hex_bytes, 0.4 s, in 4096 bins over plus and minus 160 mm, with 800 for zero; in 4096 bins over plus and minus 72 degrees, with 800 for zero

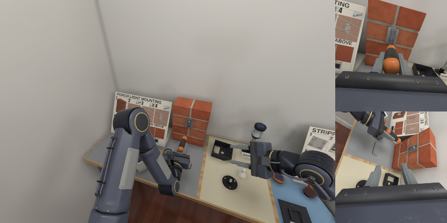R 258 462 347, -52 58 62, 5 -71 70, 48. L 77 583 496, 33 0 95, 94 -13 -32, 29. Base. Camera 747, 0 59 81, 100 0 0

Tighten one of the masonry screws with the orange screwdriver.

80080080080080080091586880B69D8057FB78CFFF800800800
